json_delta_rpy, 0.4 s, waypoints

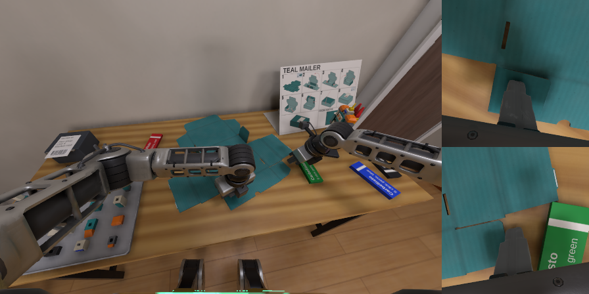R 476 -283 786, 30 17 -94, 49 -87 0, 0. L 340 -36 780, 7 5 -100, 49 -87 -1, 0. Base. Head 0 48. Camera 117 1 1262, 67 0 -74, 0 -100 0

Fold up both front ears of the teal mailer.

{"right": {"position": {"x": -2.9, "y": 6.2, "z": -12.6}, "rotation": {"roll": 0.1, "pitch": -0.1, "yaw": 0.1}}, "left": {"position": {"x": -0.1, "y": -0.2, "z": -8.7}, "rotation": {"roll": 0.2, "pitch": 0.0, "yaw": 0.1}}, "base": {"forward": 0.1, "left": -0.1, "turn_left": 0.0}}
